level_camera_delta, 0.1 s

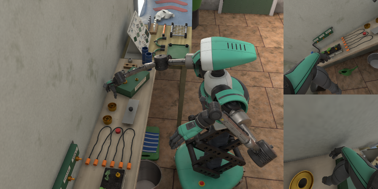R -229 1252 1429, 0 100 0, -60 0 80, 71, tips 15 4 125, 24 89 125, 7 90 126, -10 40 66, -21 39 60. L 171 982 789, 0 100 0, 99 0 10, 96, tips 15 12 123, 21 -106 124, 4 -106 125, -13 -107 122, -28 -104 102. Base. Camera 1316, -1 66 75, 100 2 0

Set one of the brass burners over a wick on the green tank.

R500500498500499500499t500500500i500501500m500500500r500500499l500500500 L500500500 B500500500
